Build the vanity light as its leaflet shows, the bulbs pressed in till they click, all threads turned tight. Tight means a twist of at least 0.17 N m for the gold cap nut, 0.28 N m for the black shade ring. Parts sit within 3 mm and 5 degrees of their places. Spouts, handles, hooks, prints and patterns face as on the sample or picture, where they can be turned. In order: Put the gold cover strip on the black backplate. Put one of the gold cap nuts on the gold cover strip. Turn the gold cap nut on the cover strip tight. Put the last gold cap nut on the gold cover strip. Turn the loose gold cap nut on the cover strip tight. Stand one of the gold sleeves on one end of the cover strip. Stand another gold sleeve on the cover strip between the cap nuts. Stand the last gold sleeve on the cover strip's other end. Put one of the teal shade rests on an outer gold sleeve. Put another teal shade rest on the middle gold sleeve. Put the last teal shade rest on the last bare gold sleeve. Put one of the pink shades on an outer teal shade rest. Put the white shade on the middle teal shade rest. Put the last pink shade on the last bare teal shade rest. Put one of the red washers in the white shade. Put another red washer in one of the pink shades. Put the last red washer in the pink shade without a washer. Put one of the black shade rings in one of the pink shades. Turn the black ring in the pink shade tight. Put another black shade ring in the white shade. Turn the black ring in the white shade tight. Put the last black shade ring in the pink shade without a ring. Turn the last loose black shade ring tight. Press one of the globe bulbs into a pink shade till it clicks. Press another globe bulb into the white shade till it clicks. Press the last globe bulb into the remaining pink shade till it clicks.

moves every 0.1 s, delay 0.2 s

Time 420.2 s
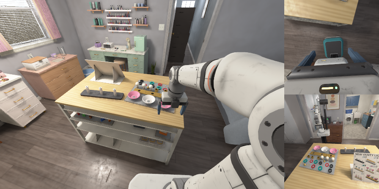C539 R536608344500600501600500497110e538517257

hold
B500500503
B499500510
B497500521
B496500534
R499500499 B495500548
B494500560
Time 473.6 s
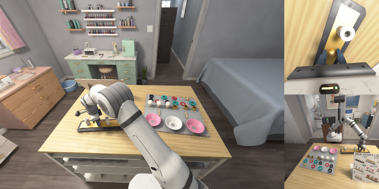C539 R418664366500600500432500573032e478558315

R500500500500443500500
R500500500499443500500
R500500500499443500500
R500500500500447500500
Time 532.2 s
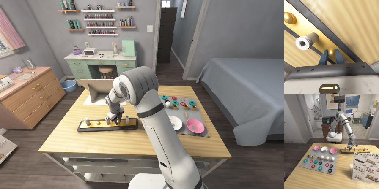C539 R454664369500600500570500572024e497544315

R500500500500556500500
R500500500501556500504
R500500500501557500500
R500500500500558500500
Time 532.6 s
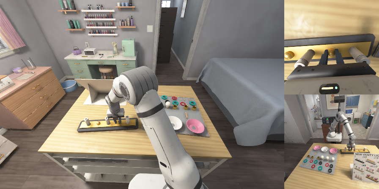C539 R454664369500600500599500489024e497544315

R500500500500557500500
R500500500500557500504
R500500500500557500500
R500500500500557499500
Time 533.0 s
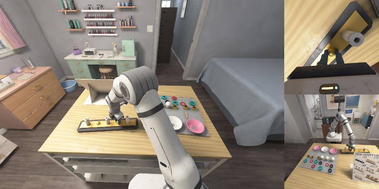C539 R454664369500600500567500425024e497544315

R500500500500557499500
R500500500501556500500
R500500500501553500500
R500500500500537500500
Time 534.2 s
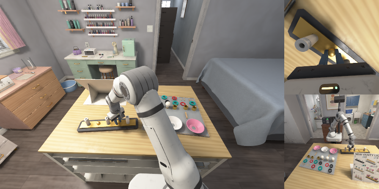C539 R454664369500600500434500425022e497544315

hold
R500500501500500500511
hold
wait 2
R500500499500487500500
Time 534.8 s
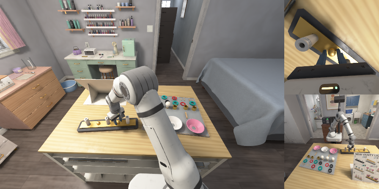C539 R454664369500600500433500425033e497544315

R500500499500465500500
R500499500500449500500
R500499500500443500500
R500500500500443500500
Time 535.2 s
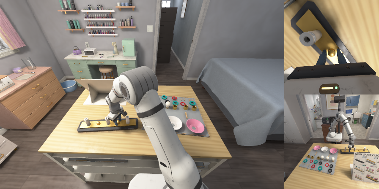C539 R454664369500600500461500408033e497544315

R500500500499443500500
R500500500499443500500
R500500500500443500500
R500499500500443500500
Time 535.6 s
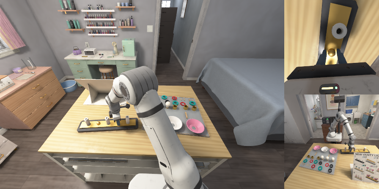C539 R454664369500600500551500414033e497544315

R500499500500442500500
R500500500499442500500
R500500500499443500500
R500500500499443500500
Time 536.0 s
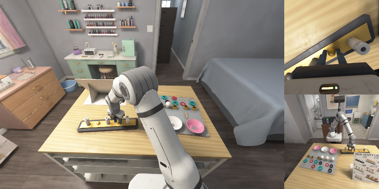C539 R454664369500600500598500481033e497544315

R500499500500443501500
R500499500500443501500
R500499500500443500500
R500500499500443500500
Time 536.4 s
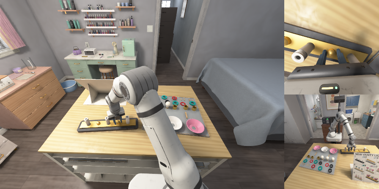C539 R454664369500600500586500552033e497544315

R500500499500443500500
R500500500500455500500
R500500500500477500500
hold
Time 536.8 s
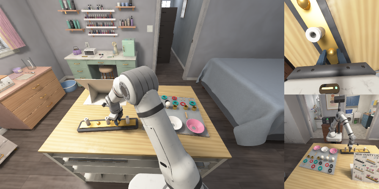C539 R454664369500600500515500599033e497544315

hold
R500500500500500500485
R500500500
hold
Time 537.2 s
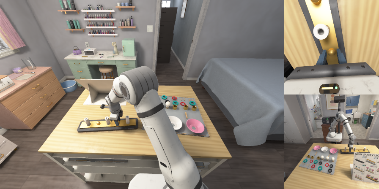C539 R454664369500600500509500600033e497544315

hold
hold
hold
R500499500500501500494
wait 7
R500498500500523500500
R500499500500545500500
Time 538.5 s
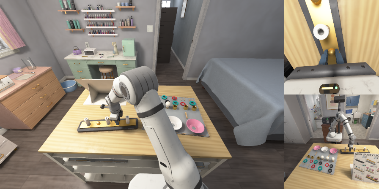C539 R454664369500600500509500600023e497544315

R500499500500555500500
R501499500500555500500
R500499500500555499493
R500500500500555499500
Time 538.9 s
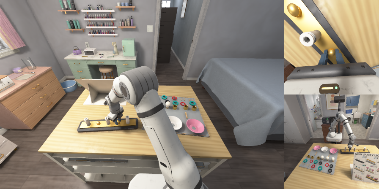C539 R454664369500600500565500576023e497544315

R500500500500556500500
R501500500501553500500
R500500500501536500493
R500500500500517500490
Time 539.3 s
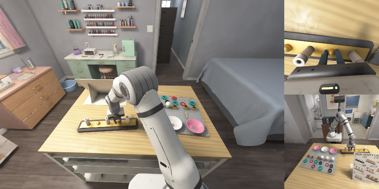C539 R454664369500600500599500517024e497544315

R500500500500511500500
R500500500500511500500
R500500499500508500500
hold
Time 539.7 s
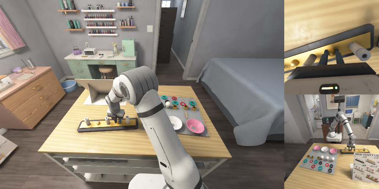C539 R454664369500600500598500482023e497544315

hold
hold
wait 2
R500500500500524500504
R500500500500547500500
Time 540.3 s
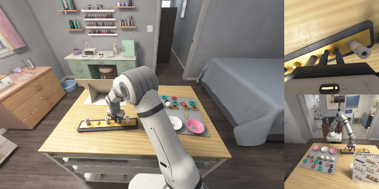C539 R454664369500600500597500476024e497544315

R500500500500557500500
R500500500500558500500
R500500500500558500500
R500500500500558499500
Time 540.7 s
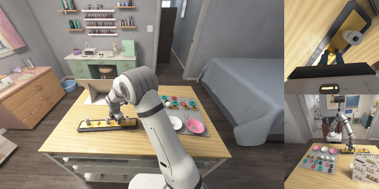C539 R454664369500600500555500416024e497544315

R500500500500558499500
R500500500501554500500
R500500500500536500500
R500500500500518500490
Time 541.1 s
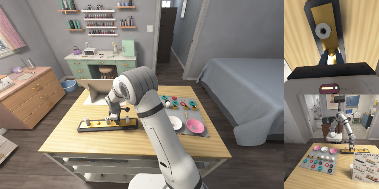C539 R454664369500600500485500401024e497544315

R500500500500511500500
R500500500500510500500
R500500500500507500500
hold
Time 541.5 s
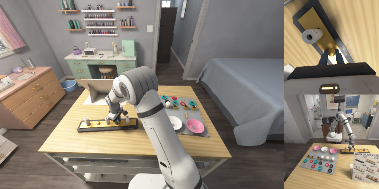C539 R454664369500600500456500410024e497544315

hold
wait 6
R500500500500500500510
R500500500500500500509
hold
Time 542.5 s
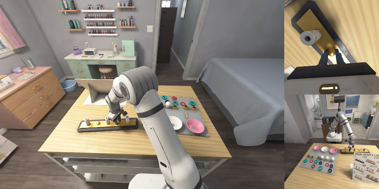C539 R454664369500600500454500411024e497544315

hold
R500500500500487500500
R500500500500465500500
R500500500500449500500
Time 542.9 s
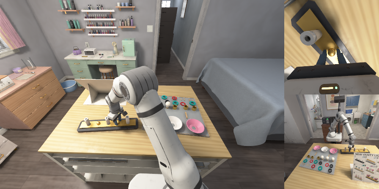C539 R454664369500600500460500408033e497544315

R500500500500444500500
R500500500500443500500
R500500500499443500500
R500499500499443500500
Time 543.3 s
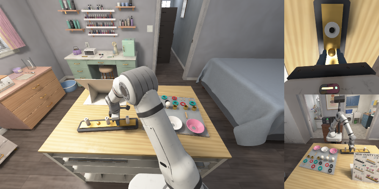C539 R454664369500600500526500403033e497544315

R501500500500443500500
R501500500500443501500
R500500499499443500500
R500499500499443500500
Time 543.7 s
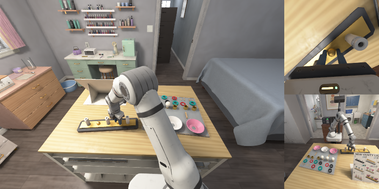C539 R454664369500600500593500464033e497544315

R500500500500442500500
R500500500500442500500
R500500500500443500500
R500500500500443500500
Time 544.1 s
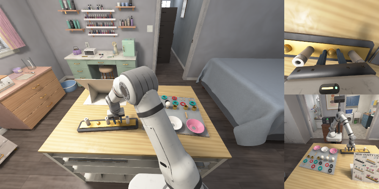C539 R454664369500600500589500546033e497544315

R500499500499443500500
R500499499499455500500
R500500500500477500500
hold
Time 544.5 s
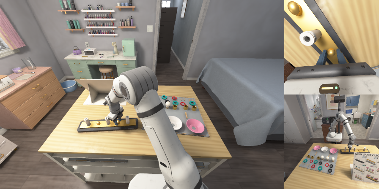C539 R454664369500600500537500593033e497544315

hold
R500500500500501500485
hold
hold
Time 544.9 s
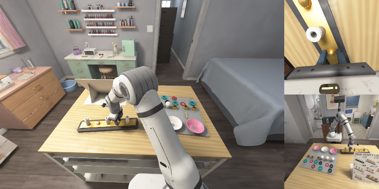C539 R454664369500600500526500596033e497544315

hold
hold
R500500500500500500493
R500500500500500500504
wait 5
R500500500500523500500
R500500500500547500500
R500500500500557500500
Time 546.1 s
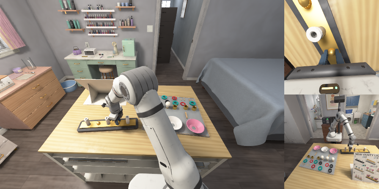C539 R454664369500600500530500595024e497544315

R500500500501557500500
R500500500501557500500
R500500500500558500500
R500500500500558500500
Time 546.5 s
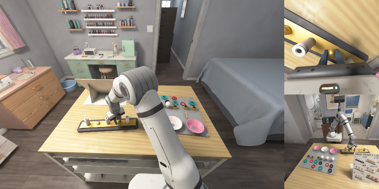C539 R454664369500600500584500554024e497544315

R500500500500554500500
R500500500500536500500
R500500500500518500490
R500500500500511500500
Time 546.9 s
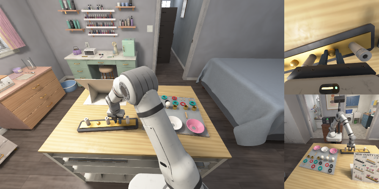C539 R454664369500600500595500468025e497544315

R500500500500510500500
R500500500500507500500
hold
hold
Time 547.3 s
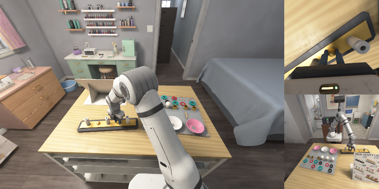C539 R454664369500600500589500454024e497544315

hold
hold
R500500500500524499504
R500500500500547499500
R500500500500556500500
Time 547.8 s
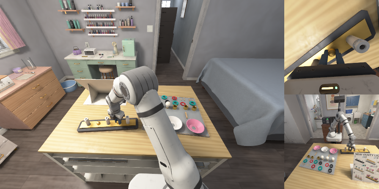C539 R454664369500600500586500450024e497544315

R500500500501557500500
R500500500500558499500
R500500500500558500500
R500500500500558500500
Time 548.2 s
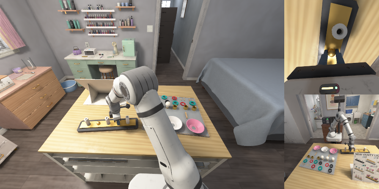C539 R454664369500600500523500403025e497544315

R500500500500554500500
R500500500500537499500
R500500500500518500490
R500500500500510500500
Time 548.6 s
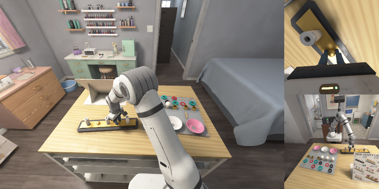C539 R454664369500600500444500417024e497544315

R500500500500510500500
hold
R500500500500502500500
hold
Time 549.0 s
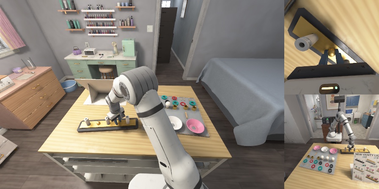C539 R454664369500600500434500425023e497544315

R500500500500500500490
hold
hold
R500500500500499500510
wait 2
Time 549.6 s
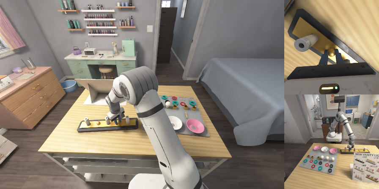C539 R454664369500600500433500426023e497544315

hold
R500500500500487500500
R500500500500465500500
R500500500500449500500
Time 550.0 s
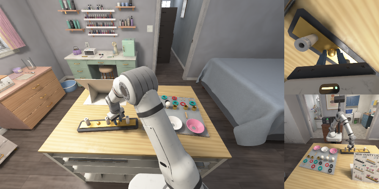C539 R454664369500600500434500425033e497544315

R500499500500444500500
R500499500500443500500
R500500500499443500500
R500500500499443500500
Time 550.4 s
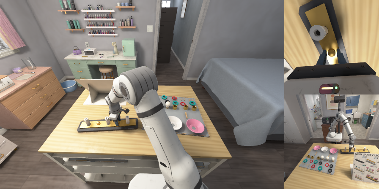C539 R454664369500600500491500400033e497544315

R500500500499443501500
R500500500500442501500
R500500500500442500500
R500499500500443500500
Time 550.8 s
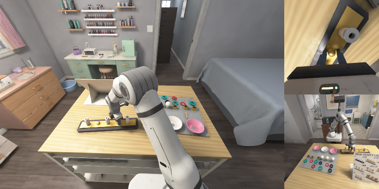C539 R454664369500600500575500434033e497544315

R500499500499443500500
R500499500500443500500
R500500500500443500500
R500500499500443500500
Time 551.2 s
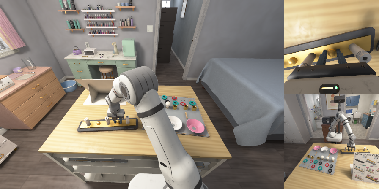C539 R454664369500600500599500512033e497544315

R500500500499443500500
R500500500499443500500
R500500500500443500500
R500499500500455500500
